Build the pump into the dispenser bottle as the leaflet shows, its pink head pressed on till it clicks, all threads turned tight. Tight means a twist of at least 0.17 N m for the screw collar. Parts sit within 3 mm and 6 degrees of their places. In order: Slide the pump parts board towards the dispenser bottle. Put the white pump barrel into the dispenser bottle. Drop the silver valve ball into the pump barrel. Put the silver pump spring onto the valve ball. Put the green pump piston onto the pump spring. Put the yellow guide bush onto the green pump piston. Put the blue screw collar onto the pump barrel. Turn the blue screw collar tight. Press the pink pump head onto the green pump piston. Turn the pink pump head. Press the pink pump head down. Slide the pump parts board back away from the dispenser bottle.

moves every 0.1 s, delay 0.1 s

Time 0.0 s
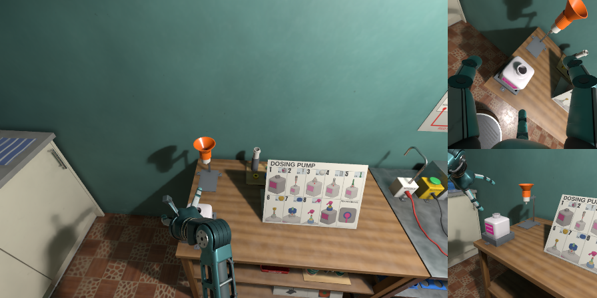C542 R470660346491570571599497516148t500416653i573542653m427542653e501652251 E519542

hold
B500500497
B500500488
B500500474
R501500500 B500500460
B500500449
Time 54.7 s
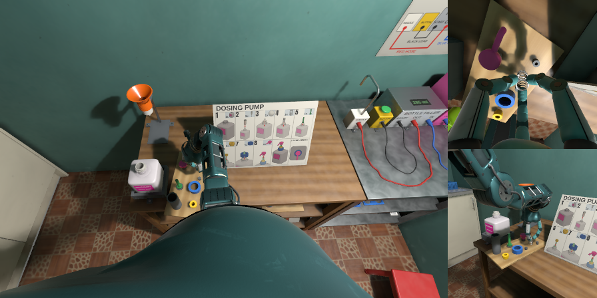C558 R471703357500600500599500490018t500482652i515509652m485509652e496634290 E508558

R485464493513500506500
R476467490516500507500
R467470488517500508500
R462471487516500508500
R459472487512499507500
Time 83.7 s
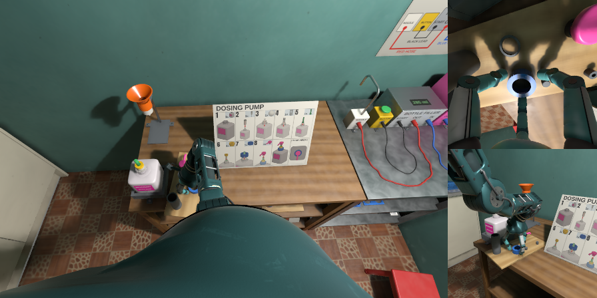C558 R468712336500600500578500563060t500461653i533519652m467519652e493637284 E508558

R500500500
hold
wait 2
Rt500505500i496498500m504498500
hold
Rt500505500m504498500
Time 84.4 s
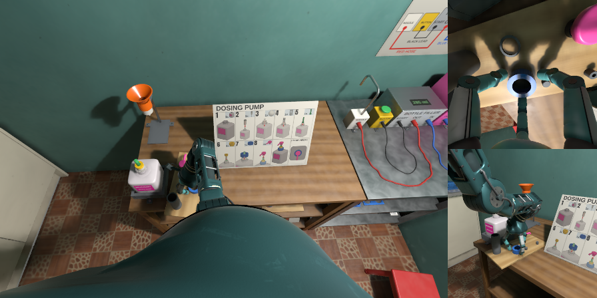C558 R468712336500600500578500563059t500462653i533519652m467519652e493637284 E508558

Rt500505500i496498500m504498500
Rt500505500m504498500
Rt500502500i496498500m504497500
Rt500504498i495497498m506497498
Rt500509497i489493496m512493496
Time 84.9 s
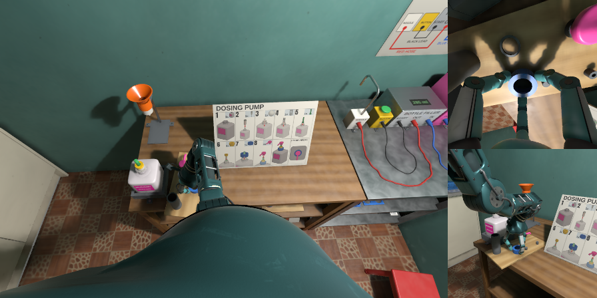C558 R468712336500600500578500563048t500468653i528516652m472516653e493637284 E508558

Rt500514495i484491493m517490493
hold
hold
hold
R500490500
R499479500501500501500
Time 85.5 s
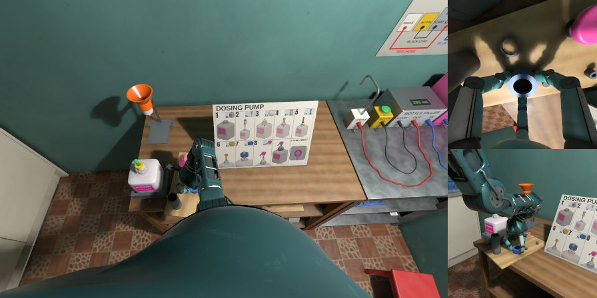C558 R468712336500600500578500563045t500470652i527516651m473516652e493637284 E508558

R495467500504501503500
R488460500507502505500
R478457502510503506500
R469457503511503507500
R464459504511503507500
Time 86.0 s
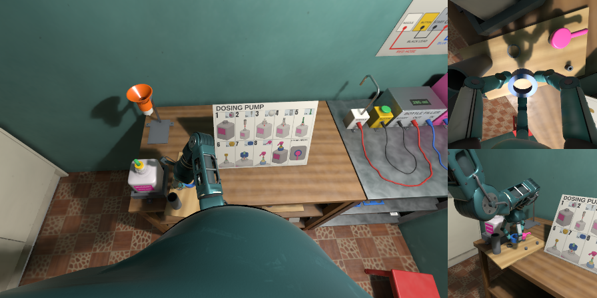C558 R463696336494599509579499561045t500470652i527516651m473516652e494640277 E508558

R463460504510503507500
R463460504509503507500
R463459504507503506500
R463460505499504501500
R462460507491504495500
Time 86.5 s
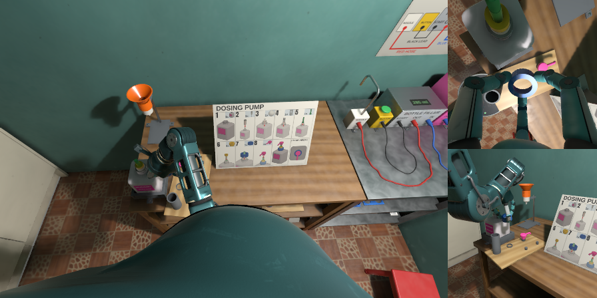C558 R445675339484595526583498556045t500470652i527516651m473516652e490641275 E508558

R461461508487504493500
R461463507486504493500
R466471506487503493500
R472480504488503494500
R481497502492502496500
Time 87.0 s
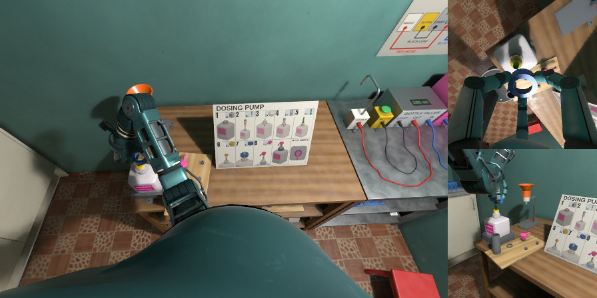C558 R426656342496600507586500550045t500470652i527516651m473516652e473626294 E508558

R489510501
R495514501
R498510501
R500505500
hold
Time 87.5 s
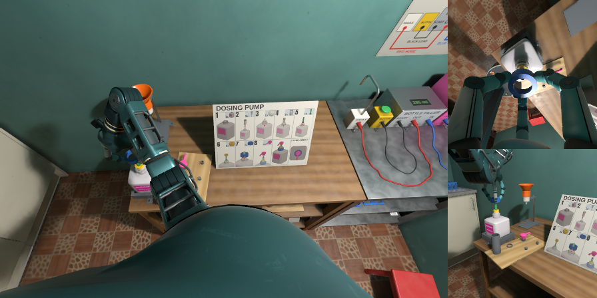C558 R420659342500600500587500549045t500470652i527516651m473516652e468621297 E508558

hold
hold
hold
R501504500499497500500
R501508500499493500500
R501513500499488500500
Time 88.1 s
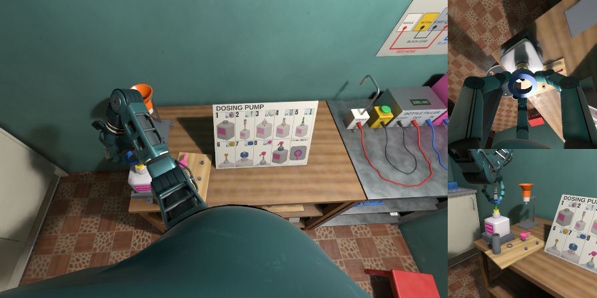C558 R420660342500600500586500551045t500470652i527516651m473516652e469621297 E508558

R501516500499484500500
R501517500499482500500
R500517500499482500500
R500515500500483500500
R500513500500486500500
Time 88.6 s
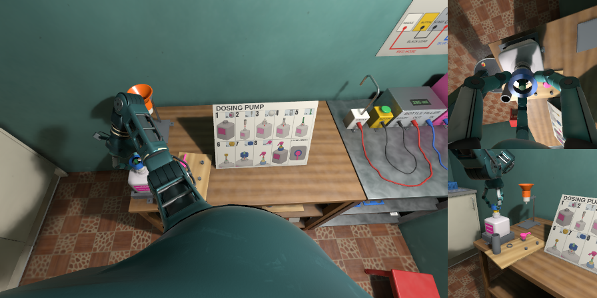C558 R421669342500600498568501573045t500470652i527516651m473516652e467618300 E508558

R500510500500489500500
R500508500500492500500
R500507500
R500509500
R499507500
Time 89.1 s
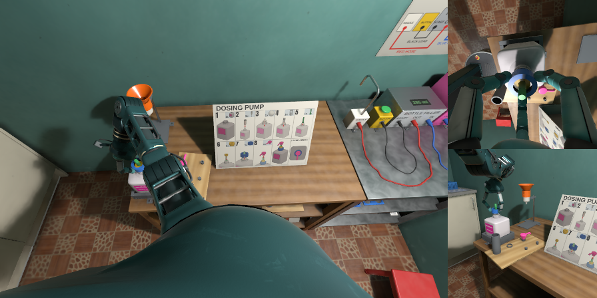C558 R421674342500600498556501583045t500470652i527516651m473516652e465615302 E508558

R499506500
R499506500
R500507500
hold
R500502501
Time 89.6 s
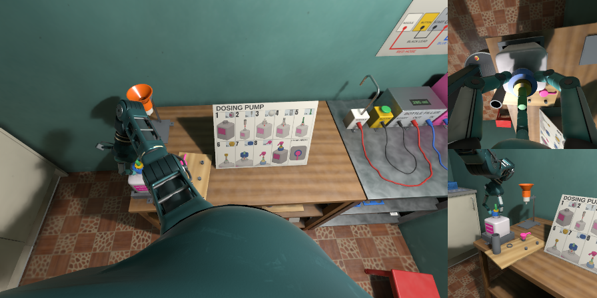C558 R420677342500600498556501583045t500470652i527516651m473516652e465615302 E508558

hold
hold
R499501500501502500500
R499501500502506501500i486491495m516490493
R500501500502519501500
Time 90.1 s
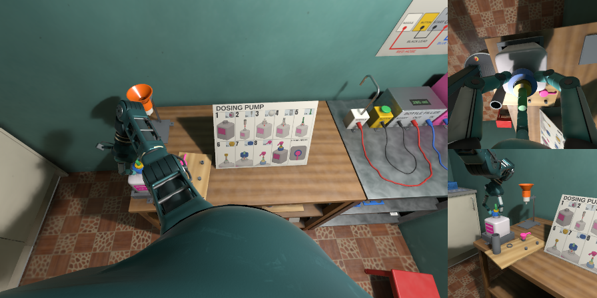C558 R420677342500600499558500581045t500470652i527516651m473516652e465615302 E508558

R500502500501533500500
R500502500500545500500
R500502501500551500500
R500502500500553500500
R500502500500553500500
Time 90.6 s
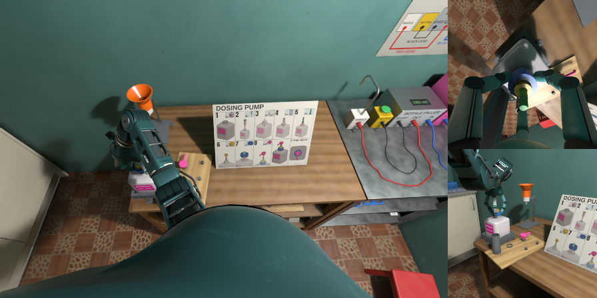C558 R420677343501600500596499528045t500470652i527516652m473516652e471626293 E508558

R500502500501553500500
R500502500501551500500
R500501499501544500500
R500501499500535500500
R499501500500521500500
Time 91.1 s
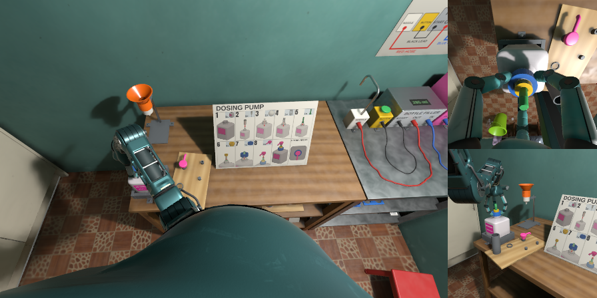C558 R420677342501600500585500447045t500470652i527516652m473516652e473634282 E508558

hold
R500501500501501500500
hold
hold
R500501500500499500500t500509497i489493496m512493495
R499501500499498500500t500503499i496498499m504497499
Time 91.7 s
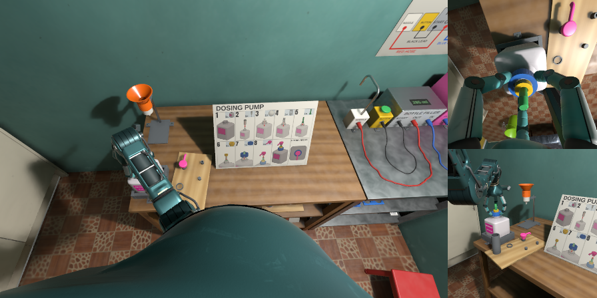C558 R420677342500600500578500437045t500470652i527516652m473516652e473635280 E508558

R499501500499497500500t500499500i501500500m499500500
R499501499500493500500t500499500
R500501499500480500500t500498500i501501500m499501500
R500501500500465500500t500498500i502501500m498501500
R500500501500454500500t500497500i502501500m497502500
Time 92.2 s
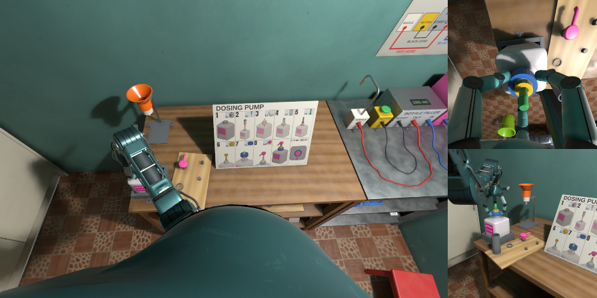C558 R420678342500600500586500448050t500467652i529517652m471517652e473634281 E508558

R500500501500449500500
R500499501500447500500t500498500
R500499501499446500500
R500499501499446500500t500499500
R500500501499446500500
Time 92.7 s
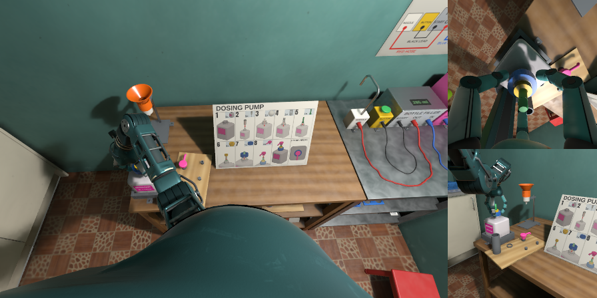C558 R420678342501600500594499533056t500464652i531518652m468518652e471627292 E508558

R500500501500446501500
R499499500500447501500
R499499499500455500500
R500499499500465499500
R500500499500480500500
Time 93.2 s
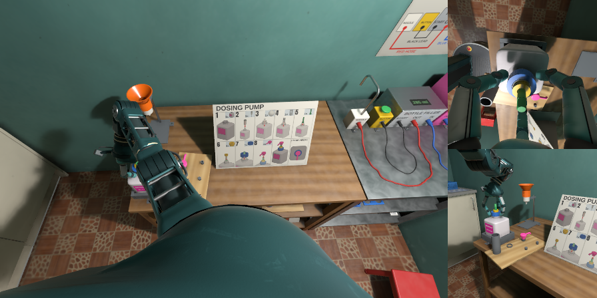C558 R420678342500600501532500595056t500463652i531518652m468518652e462610304 E508558

R500499500499492500500
hold
hold
hold
R500501500501501500500t500502500i498499500m502499500
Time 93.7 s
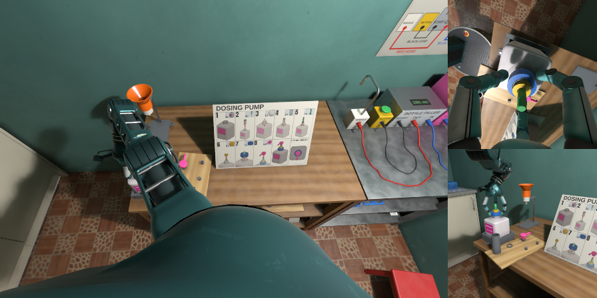C558 R420678342500600500514500599056t500463652i531518652m468518652e458603307 E508558

R500501501501502500500t500505500i496498500m504498500
R500500500500504500500
R500500500500507500500t500505500i497498500m504498500
R501501500500520500500t500499500i497498500m504498500
R501500501500534500500i496498500m499500500
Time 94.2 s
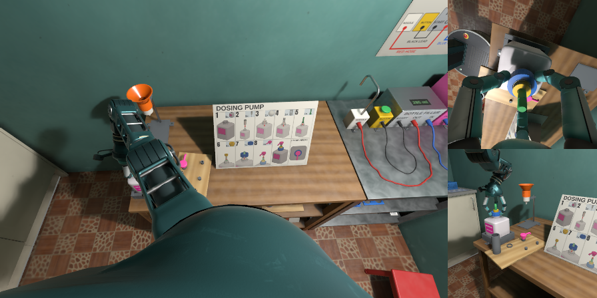C558 R420678342500600500520500598048t500468653i528516652m471517652e459605306 E508558

R501500500500546500500t500505498i495497498m505497498
R500500499500551500500t500513496i491494496m511493495
R500501499500554500500t500517495i486492494m518489493
R500500499500554500500
R500500499501554500500t500514495m517490493
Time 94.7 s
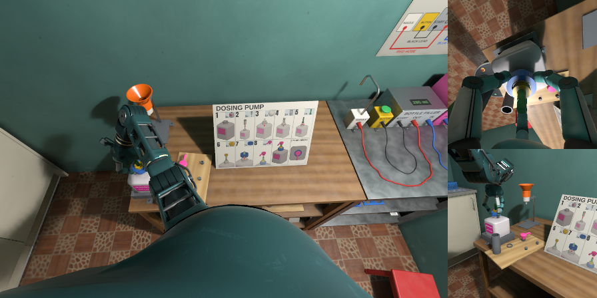C558 R420678342501600500583499556046t500468652i525515652m472516652e469622296 E508558

R500500499501554500500
R500500499500555501500m516490493
R500500499500553501500
R500500500501546500500m516489494
R499500500501535499500m516489494
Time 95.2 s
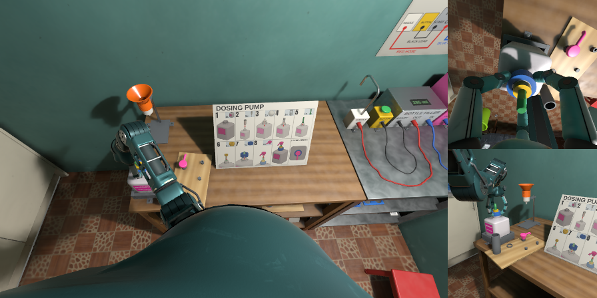C558 R420678342500600499594500466045t500468652i525515651m473516652e474633284 E508558

R499500500500520500500i487492495m516489494
R499500500500508500500m516489493
Rm516489493
Rm516489493
Rt500511496i490494496m512491495
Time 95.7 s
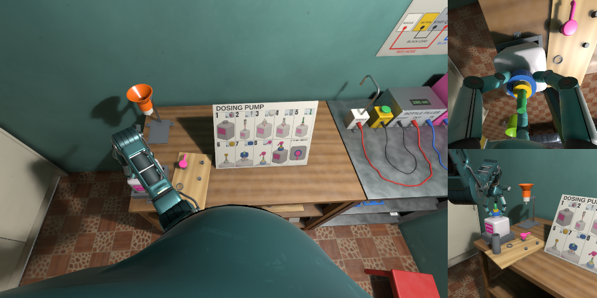C558 R420678342500600500577499436045t500468652i525515651m473516652e473634280 E508558

R500500499500499500500t500504499i497498499m504497499
R500499498500498500500t500499500i501500500m499500500
R501499498500496500500t500499500m499501500
R500500499500493500500t500498500i501501500m499501500
R500500500500480500500t500498500i502501500m498501500
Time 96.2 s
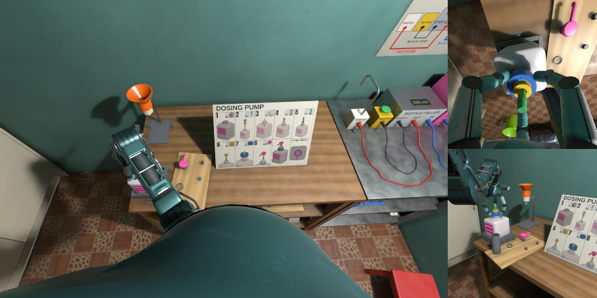C558 R420678342500600500580499440049t500466652i527516652m471517652e473634280 E508558

R500500500500466500500t500497500i502501500
R501500501500455500500t500499500m498501500
R500500501500449500500
R500499501500447501500
R500499500499446501500i501501500
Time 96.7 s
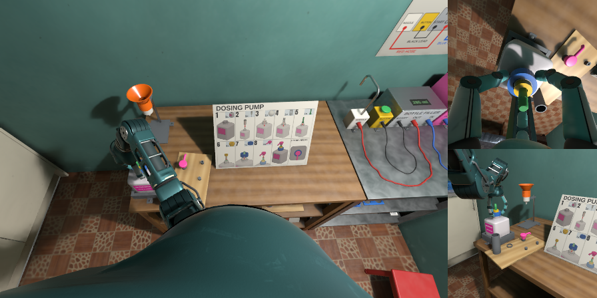C558 R420678342501600501600499504054t500464652i529517652m469518652e473631286 E508558

R500500500499446500500
R500500501500446500500i501501500
R500500501500447500500t500499500
R499499500500448500500
R499499500499455500500i501501500
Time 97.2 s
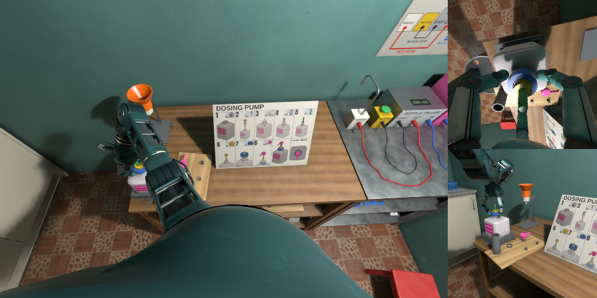C558 R420678342500600501555499583055t500464652i531518652m469518652e466618299 E508558

R500499499499465500500
R500499499500480500500
hold
hold
hold
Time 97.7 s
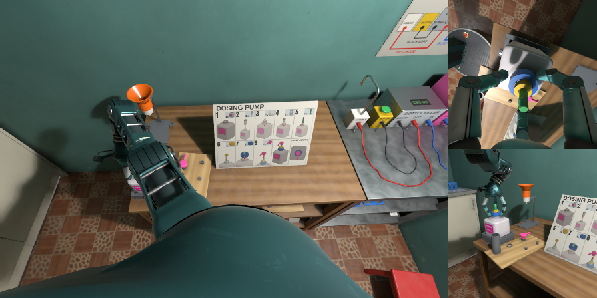C558 R420678342500600500516500599057t500463652i532518652m469518652e459606306 E508558

R500501502500501500500t500505500i496498500m504497500
R500501503500502500500
R500500502500504500500t500505500m504497500
R500500501500507500500t500501500i497498501m504497500
R500501500500520500500i497498501m500500499
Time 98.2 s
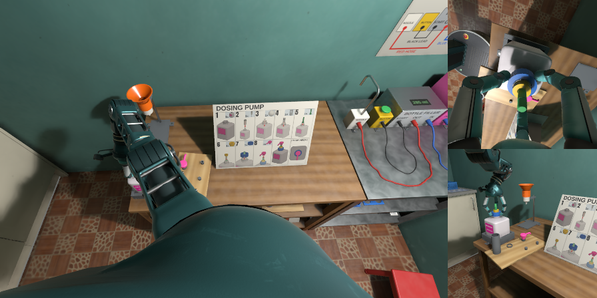C558 R420678342500600500520500598049t500467653i529517652m472516653e459605306 E508558

R500501500500534500500t500503499i498499499m503498499
R501501500500546500500t500509497i492495496m510494496
R501501500500551500500t500514496i486492494m517490494
R501500499500553501500t500515495i485491494m518490493
R500500499500554501500m517490493
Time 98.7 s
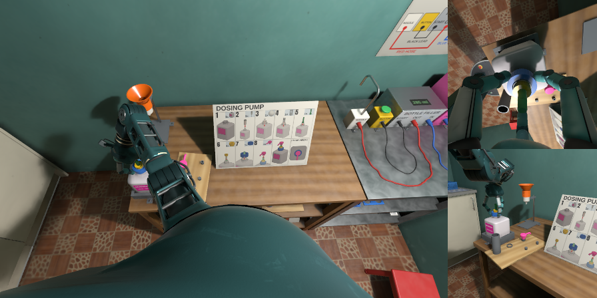C558 R420678342501600500578499563046t500468652i527516652m473516652e467619299 E508558

R500500500500554500500
R500500500500554500500
R500500499501554500500
R500500499501552500500
R500500499501545501500
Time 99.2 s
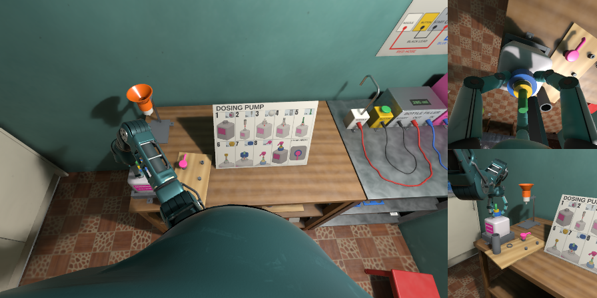C558 R420678342500600500596499474046t500468652i527515652m473515652e473632286 E508558

R499500500500535501500
R499500500500520500500
hold
R500500500
hold
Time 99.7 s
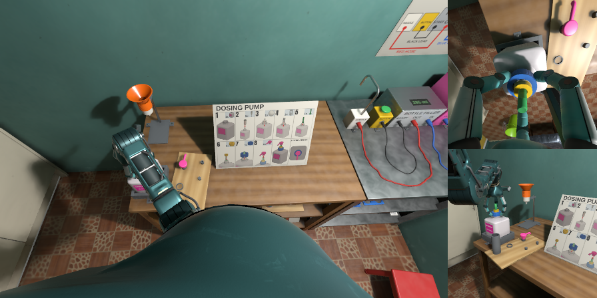C558 R420678342500600500577500437046t500469652i527515652m473515652e473634280 E508558

Rt500510497i489493496m512492496
R500499499t500504499i496498499m504497499
R500499498501498500500t500499500i501500500m499500500
R500499499501496500500t500499500i501501500
R500499499500493500500t500498500i501501500m499501500
R500500500500481500500t500498500i502501500m498501500
R500500500500466500500t500497500m497501500
